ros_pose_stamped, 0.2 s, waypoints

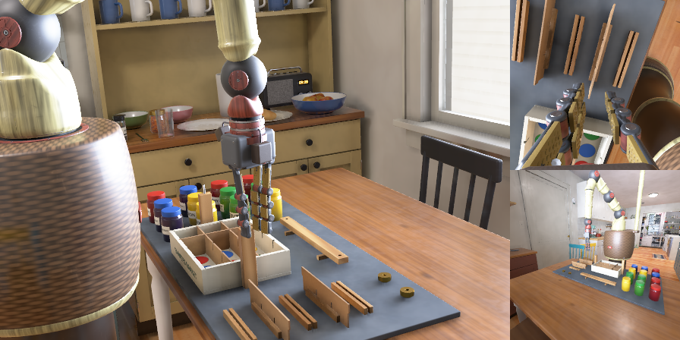R 412 -138 197, 0 1 -100, -88 -48 0, 26. Camera 224 -1235 608, 17 95 -26, 98 -20 -7
pose: {position: {x: 0.4116, y: -0.1382, z: 0.1974}, orientation: {x: -0.859, y: 0.512, z: 0.003, w: 0.002}}
gripper: {position: 0.0260}

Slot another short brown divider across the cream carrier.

pose: {position: {x: 0.4166, y: -0.1603, z: 0.1241}, orientation: {x: -0.787, y: 0.617, z: 0.001, w: 0.002}}
gripper: {position: 0.0253}
